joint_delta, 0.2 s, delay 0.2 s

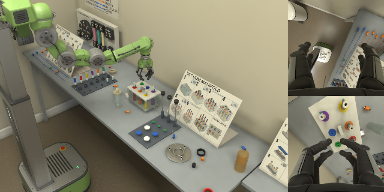R joints 19 29 36 41 137 133 -46, 614 -355 187, 4 9 -100, -94 35 0, 19, tips 18 -18 146, 18 18 146, -18 17 146, -18 -17 146. L joints 85 10 77 28 113 156 -133, 121 686 285, 0 0 -100, 95 32 0, 126, tips 18 74 147, 18 -74 147, -18 -74 147, -18 74 147. Torso joints 791. Base. Camera -419 -1652 1204, 51 64 -58, 78 -62 0

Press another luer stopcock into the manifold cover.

R409376545597485523577501t500500500i500499500m500501500r500499500 B500500500
